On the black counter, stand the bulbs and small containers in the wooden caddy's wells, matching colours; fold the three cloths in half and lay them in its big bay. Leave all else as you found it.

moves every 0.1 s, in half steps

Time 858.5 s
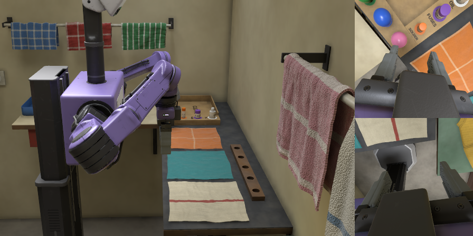C521 R486635532500600500509500400094e448605462 L491656726525593527572500431058e400641718

R519532541500494500500 L574494378490512510500
R518532540500492500500e529472514 L575498377490514510500
R518530540500492500460 L575500377490514510497
R518530540501494498460 L577500375489514512500
R518530540501494498460 L577500378489512512497
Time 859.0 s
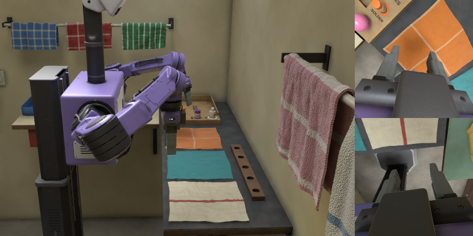C521 R490641540500600499513499401054e455600465 L506656702520596519566501425052e419626726

R519530541503494500490 L577500375490512510500
R519530541502494501500 L575500377490512510496
R519530541502494501500 L573502373490512510500
R518530540500494500500 L571502373490514510500
R518530540501494498500 L567506371491514508500
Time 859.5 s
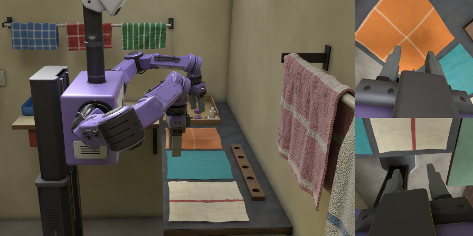C521 R494647548500600499517499402048e463596470 L520656678514598512560502420048e445611724

R518530540501494498500 L566508370491514506500
R518530540501494498500 L561510369492514507500
R518530540501492498500 L560512368492514507500e612464431
R518530540 L555514367492514507500e610478424
R519530541500494500500e545502533 L554516366494514505500
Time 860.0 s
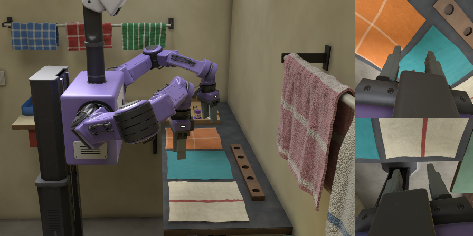C521 R497653555500600500521500402048e471593476 L530658655509599508553502415048e468602712

R519530541500494500500 L549518365494514505500
R518532540500494500500 L546520363494514505500
R518532540503494500500 L545522364495514504500e586496399
R518530540503494500500 L543522363495514504500e580504395
R518530540501492498500 L543522363495514504500e573512390
